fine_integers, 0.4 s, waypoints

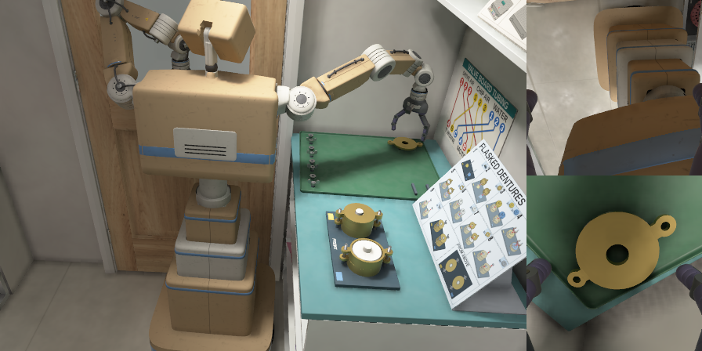R 293 -721 71, 0 0 -100, 58 82 0, 106, tips 0 -61 146, 0 61 147. L 183 132 172, 0 0 -100, 0 -100 0, 126, tips 0 75 146, 0 -74 147. Base. Camera -1254 -226 895, 82 3 -57, 7 -100 4
29294,-72113,7145,9549,29917,34,10576,0,-6150,14627,0,6087,14677,18341,13194,17183,31412,-5,3,12610,0,7457,14601,0,-7408,14653,0,0,0

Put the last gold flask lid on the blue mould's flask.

29441,-72350,6844,9565,29938,36,10515,0,-6159,14629,0,6037,14596,18543,12889,17165,31441,-2,-35,12610,0,7458,14600,0,-7410,14652,-9,12,0
